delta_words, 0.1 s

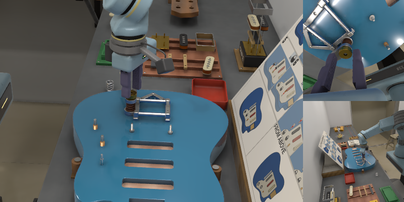R -29 479 867, 0 100 0, -48 0 -88, 31. Base. Camera 583, 2 50 87, 100 -4 0

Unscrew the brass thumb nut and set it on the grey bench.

R right 1 down 7 away 1 tipaway 0 B500500500
